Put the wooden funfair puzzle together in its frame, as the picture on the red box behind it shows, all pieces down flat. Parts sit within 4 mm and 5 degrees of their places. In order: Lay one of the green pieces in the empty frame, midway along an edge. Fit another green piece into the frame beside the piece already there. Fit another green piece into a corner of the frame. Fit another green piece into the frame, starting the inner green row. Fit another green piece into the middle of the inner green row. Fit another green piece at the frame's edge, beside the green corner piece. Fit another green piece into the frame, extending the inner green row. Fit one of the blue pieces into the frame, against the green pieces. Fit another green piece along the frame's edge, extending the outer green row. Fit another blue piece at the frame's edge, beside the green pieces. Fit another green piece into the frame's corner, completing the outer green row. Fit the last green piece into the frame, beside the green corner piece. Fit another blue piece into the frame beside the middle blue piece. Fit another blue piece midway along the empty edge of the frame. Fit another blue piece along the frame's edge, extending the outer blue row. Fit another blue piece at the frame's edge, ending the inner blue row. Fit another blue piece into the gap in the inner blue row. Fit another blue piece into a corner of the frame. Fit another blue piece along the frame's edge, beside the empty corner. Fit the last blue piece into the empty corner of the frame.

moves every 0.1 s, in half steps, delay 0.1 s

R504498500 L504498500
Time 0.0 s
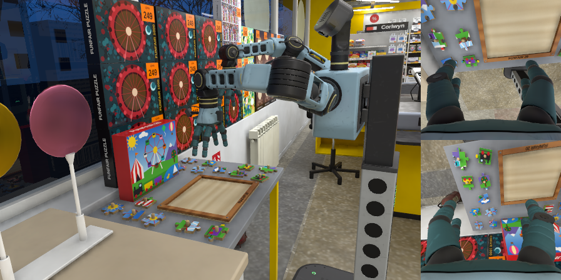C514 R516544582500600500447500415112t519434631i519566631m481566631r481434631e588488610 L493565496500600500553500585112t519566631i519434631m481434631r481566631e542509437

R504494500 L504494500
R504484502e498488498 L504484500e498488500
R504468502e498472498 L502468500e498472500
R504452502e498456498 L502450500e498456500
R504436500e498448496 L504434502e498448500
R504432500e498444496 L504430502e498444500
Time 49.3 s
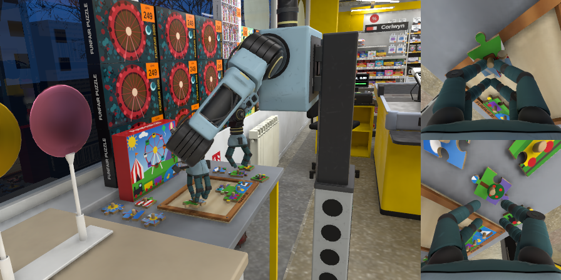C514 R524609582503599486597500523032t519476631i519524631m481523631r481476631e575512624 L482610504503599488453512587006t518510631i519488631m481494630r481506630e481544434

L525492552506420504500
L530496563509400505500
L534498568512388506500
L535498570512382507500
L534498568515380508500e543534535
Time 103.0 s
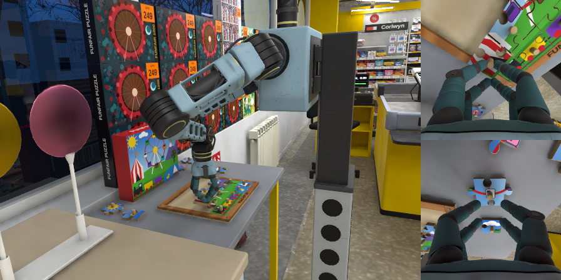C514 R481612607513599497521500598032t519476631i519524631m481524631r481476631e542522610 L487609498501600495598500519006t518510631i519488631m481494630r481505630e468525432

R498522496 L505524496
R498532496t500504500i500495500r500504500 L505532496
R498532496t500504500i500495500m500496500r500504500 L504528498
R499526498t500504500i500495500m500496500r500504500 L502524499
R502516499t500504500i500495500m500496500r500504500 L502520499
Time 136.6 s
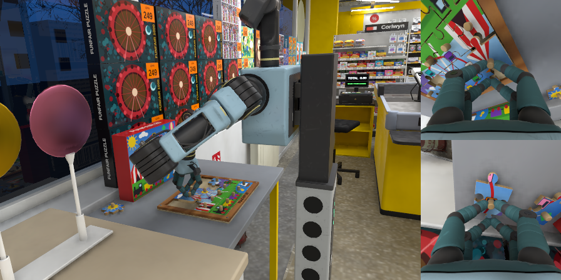C514 R459618645486599502483500402007t519489630i519512631m481505631r481494630e538545622 L470609513493599512412500452006t518511631i519488631m481494630r481506630e460553431

L503532496
L502530499
L502524499
L502520499
L502518499
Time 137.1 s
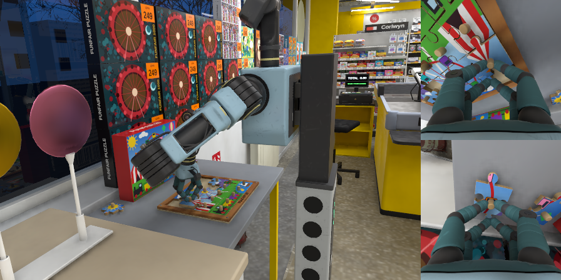C514 R459618645486599502483500402007t519489630i519512631m481505631r481494630e538545622 L470614513493599512412500452006t518511631i519488631m481494630r481506630e461555431

L502514499
L502510499
L502506499
hold
hold
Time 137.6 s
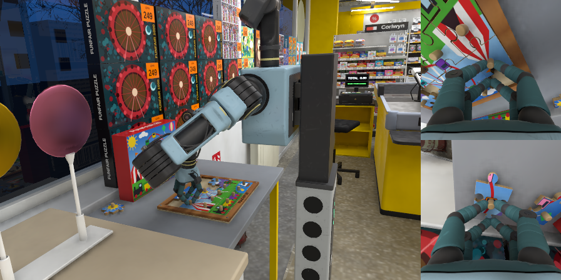C514 R459618645486599502483500402007t519489630i519512631m481505631r481494630e538545622 L470617513493599512412500452006t518511631i519488631m481494630r481506630e461556431

hold
R501492497 Lt500494498i500510497m500508497r500492497
R501482497 L501496497t500498499i500503499m500503499r500497499
R503468492502496499500 L501488497t500501500i500499500m500499500r500501500
R507456481502486499500 L499476498t500503500i500497500m500497500r500503500
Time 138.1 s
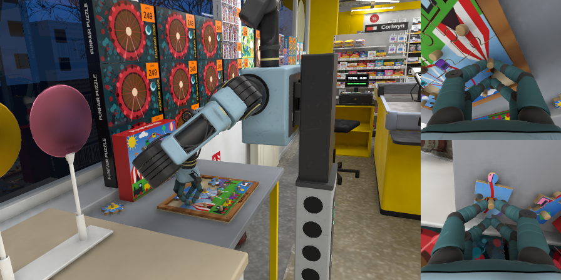C514 R459617644486599502483500402007t519489630i519512631m481505631r481494630e539544622 L470617513493599512412500452008t518511631i519487631m481494630r481506630e461556431

R513448454500464500500 L496464497500502500500t500505500i500495500m500495500r500505500e489482501
R522448425500438500500 L490458498500506500500t500514499i500487499m500485500r500515500
R532458390500410500500 L470460497500516500500t500511500i500491500m500485501r500515501
R540472361500386500500 L449470495500528500500t500507500
R550486344499372498500e533490513 L421482493500544500500
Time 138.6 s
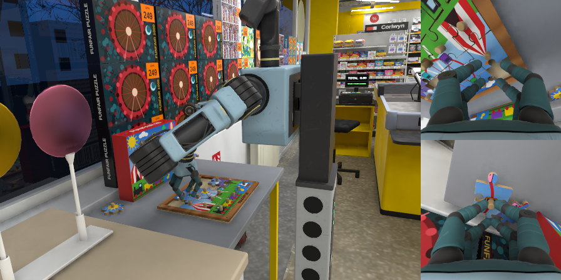C514 R462608633486599499516501401007t519489630i519512631m481505631r481494630e545541626 L468610512494599512410500456031t518524631i519477631m481480631r481520631e460552430

R554494335499364498500 L402492494500556500500m500497500r500503500
R559498335499360498500 L388496493500562500500
R562500338497360499500 L384498498501564502500
R564500341496360497500 L383498500501566502500
R565500343496360497500 L382498503501566502500
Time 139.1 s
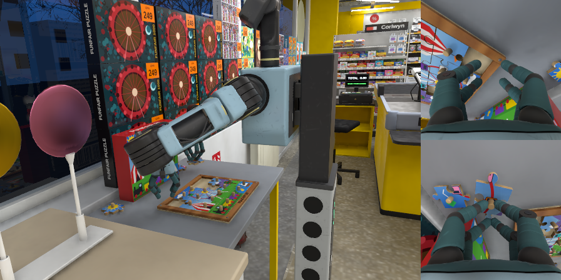C514 R473607602493599489587501452007t519489630i519512631m481505631r481494630e550540628 L448609512499599513400500492032t518524631i519476631m481476631r481524631e457547428

R567500347498360496500 L384498507501568502500
R566500349499360498500 L383498509501566502500
R566500354499358498500 L383498511501566502500
R564498359499360498500e435510471 L384498513501566502500
R563498366497362499500 L386498516501566502500
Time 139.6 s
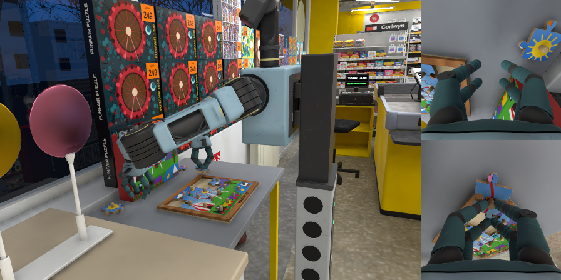C514 R485607573505599488591500542007t519489630i519512631m481505631r481494630e544543625 L425609513506599513407501536032t518524631i519476631m481476631r481524631e454545436

R558498375497370499500 L393500517501562502500
R549502393499388498500 L409502519501554502500
R537502414499410498500 L428504516501544502500
R526504443499438498500 L452510512499530503500
R517504465499462498500 L472514507499518503500
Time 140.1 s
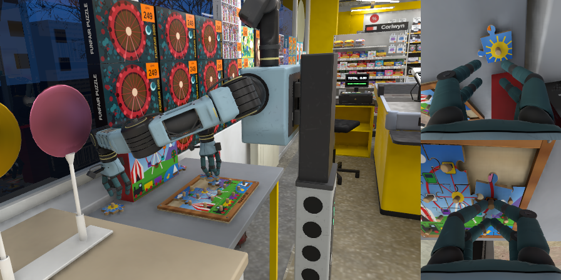C514 R495607551513599496535499594007t519489630i519512630m481505631r481494630e531545618 L406609517511599511426501568032t518524631i519476631m481476631r481524631e450543452

R509504482 L488514503
R506504493 L496510502499504503500
R503504496498498501500
L502504499
hold
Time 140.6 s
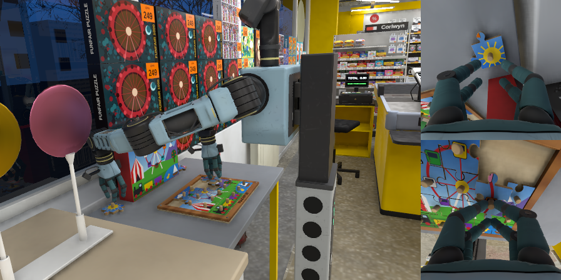C514 R496608548514599497523500597007t519489630i519512630m481505631r481494630e527546615 L403612517511599509431501572032t518524631i519476631m481476631r481524631e450543457

R503500501
hold
hold
Ri500486494
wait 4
R500512500500498500500 L504510500t500496500i500505500m500505500r500495500
R500526500500494500500 L507522501
R500532500 L507532501501500502500t500496500i500505500
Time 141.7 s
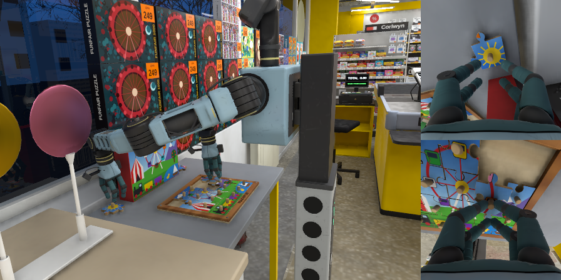C514 R496609548514599497523500597006t519489630i519512630m481505631r481494630e528546615 L403612517510599509431500572030t518523631i519477631m481477631r481523631e450543457

R500530500 L507532501t500496500i500505500m500505500r500495500
R500524500 L504526500t500496500i500505500m500504500r500495500
R502520499 L504516498t500496500i500505500m500504500r500495500
R502518499 Lt500496500i500505500m500504500r500495500
R502514499 Lt500496500i500505500m500504500r500495500
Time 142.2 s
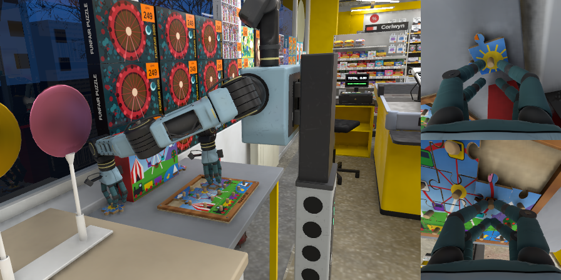C514 R496614548514599497521500598006t519489630i519512630m481505631r481494630e528548614 L404618518510599510431500572016t518517631i519484631m481484631r481516631e451546458

R502510499 Lt500496500i500505500m500504500r500495500
R502506499 Lt500496500i500505500m500504500r500495500
Lt500501500i500501500m500504500r500495500
L503500501i500500499m500504500r500495500
Li500500499m500504500r500495500
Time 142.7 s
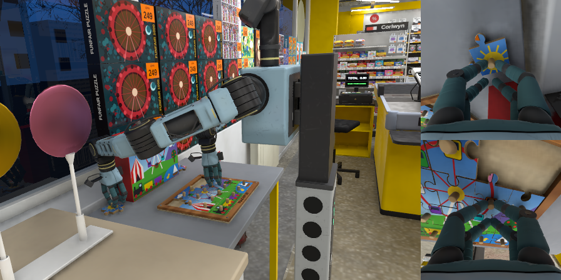C514 R496617548514599497521500598006t519489630i519512630m481505631r481494630e528549614 L404618517510599510431500572009t518514631i519488632m481489631r481509631e451546458

Lm500504500
Lm500505500
Lt500498500i500503499m500503499r500497499
Rt500505498i500489496m500491496r500509496 L502498499t500495498i500508497m500507496r500493496
Rt500502500i500496499m500497499r500503499 L502492499t500496499i500506498m500505497r500494497
R503496501t500499500i500501500m500501500r500499500 L504484498t500496499i500506498r500493497
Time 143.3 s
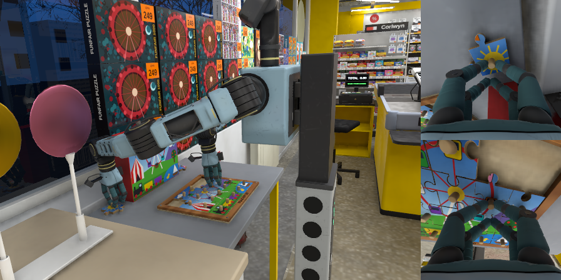C514 R496617548514599497521500598007t519489631i519512631m481506631r481494630e528549614 L404618518510599510431500572008t518514631i519489631m481493631r481505631e451546458

R503488501t500497500i500503500m500503500r500497500 L505468497500498500500i500506498m500505498
R503476501t500495500i500505500m500505500r500495500 L511456495500492500500m500506498
R501464506t500486500i500514500m500516500r500484500 L524446491502478499500r500493497
R499458516500498500500t500490500i500511500 L541446483500464500500t500496498
R496464544501494502500i500507500m500513500 L562456477500446500500t500495498i500508497m500507496r500492496
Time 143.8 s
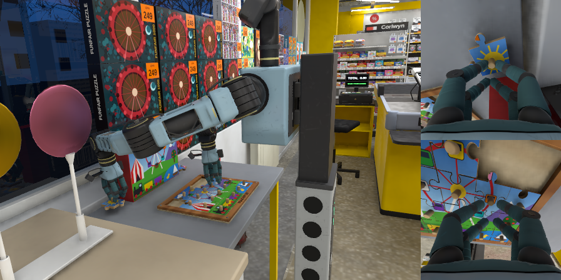C514 R496613549514599497521500598025t519479631i519520631m481515631r481485631e528548614 L406612517509599511426499568008t518513631i519489631m481493631r481505631e450544455

R496472575501490502500r500494500 L579470476499432498500i500509497m500509496r500491496
R496484613502486504500m500503500 L591482477501424497500t500494498i500510496m500510495r500490495
R498492640502482504500 L595492481501420497500t500493497i500511495m500511495r500489494
R500498659500480504500 L598496487501418497500t500492497i500513495m500512495r500487494
R499500666500478504500 L598498491501416497500m500512494
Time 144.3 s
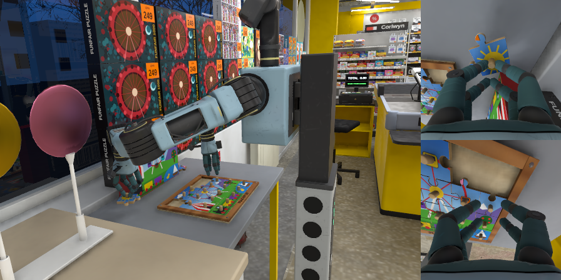C514 R495609566512599498513500599032t519476631i519524631m481524631r481476631e537542622 L420607513503599514404499528007t518513630i519490631m481493631r481504631e452543438

R491500668500478504500 L598498498501416497500
R482500668502478504500 L597500505499416498500i500512494
R460498663503478505500 L598500511499418498500e507512492
R440498653503478505500 L594500517499418498500e504518505
R410500633503476505500 L592500521501420497500e501518515
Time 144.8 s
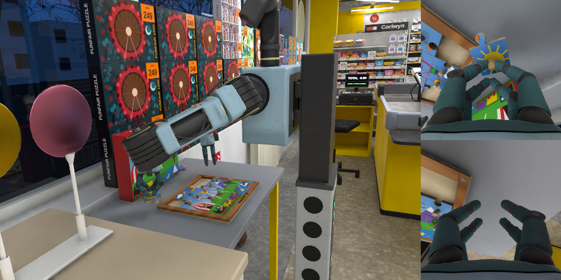C514 R491609599510600499498501600032t519476631i519524631m481524631r481476631e553535629 L439607513495599513404499473006t518513630i519490631m481493631r481504631e456545431

R387500611503478505500 L586500523501422497500
R367498583503478505500 L574502525502432499500
R362498559503480505500 L559504523502446499500
R372500534503482505500 L541506516500462500500
R393504517503484505500 L526506508499478498500
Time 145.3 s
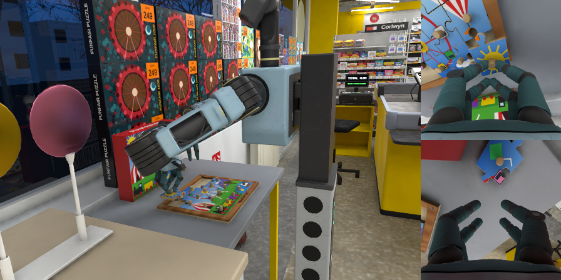C514 R468609619507600500484501599032t519476631i519524631m481524631r481476631e541536626 L453607518490599511426500432006t518513630i519490630m481493631r481504631e456549435

R427510504 L514506502
R455514499 L507506501
R479514497501496502500
R492512497 L502504499
L502502499
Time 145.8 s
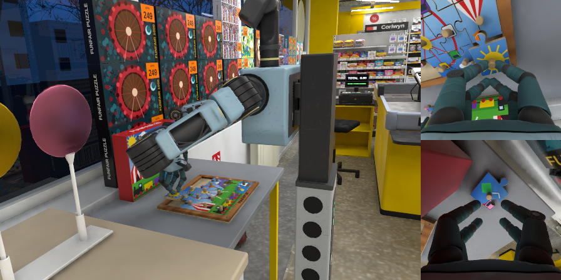C514 R456611620506600501478500598032t519476631i519524631m481524631r481476631e528538618 L456609518490599509431500427006t518513630i519490630m481493631r481504631e456551437

hold
hold
hold
R501500497
Re494492496 Le502496499
Re493488494 L502500499e503492501
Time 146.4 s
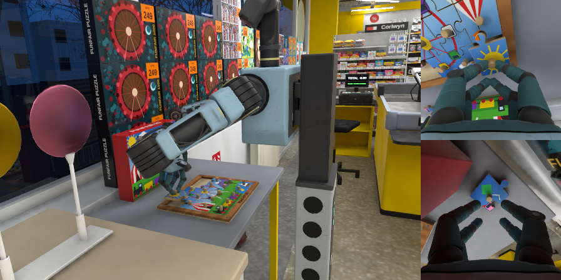C514 R456612620505600501478500598032t519476631i519524631m481524631r481476631e527538618 L456609518490599509431500428006t518513630i519490630m481493631r481504631e456551437

Re492482493 Le504486500
Re490482489 Le505480502
Re490480487 Le507474501
R502500499e488476484 Le508470503
Re487474482 L502500499501500502500e508466503
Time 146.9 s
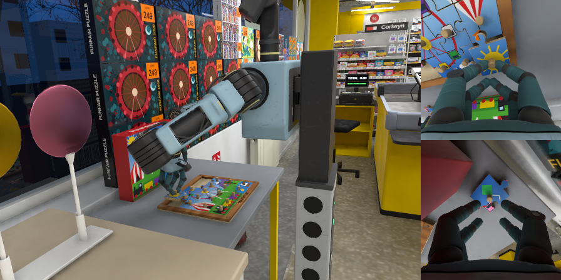C514 R455612620505600501478500597032t519476631i519524631m481524631r481476631e526535617 L456609518490599509431500428006t518513630i519490630m481493631r481504631e457549437

Re486474480 Le509464505
Re487472477 Le509464505
Re486472476 Le510464506
Re485472474 Le510462506
Re484472470 Le510462506
